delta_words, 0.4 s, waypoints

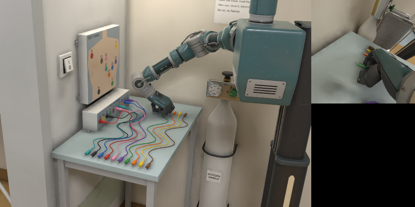R 64 657 1596, 7 94 33, 98 -1 -18, 14, tips 17 27 107, 17 67 108, 6 43 74, -10 40 66, -21 39 59. Base. Camera 656, 2 36 93, 100 -4 0

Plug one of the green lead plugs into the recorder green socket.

R down 6 tipaway 0 open 1t500499500i500500500m500500499r500500500l500500499 B500500500
